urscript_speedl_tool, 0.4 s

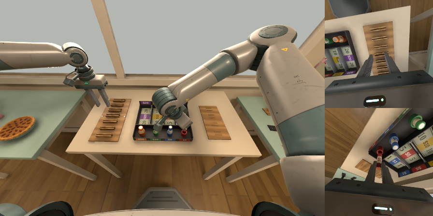R 118 462 321, 42 87 27, -55 0 84, 19. L -323 417 420, 0 100 0, -100 0 2, 44. Base. Head 0 47. Camera 585, 0 73 68, 100 0 0

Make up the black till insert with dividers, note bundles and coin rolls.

speedl(in_tool([0.005, 0.001, 0.006, 0.00, 0.00, 0.00]), a=5) # right
rq_move(255) # right
speedl(in_tool([0.000, 0.000, 0.000, 0.00, 0.00, 0.00]), a=5) # left
rq_move(167) # left
set_base([0.000, 0.000, 0.000])
set_head([0.00, 0.00])
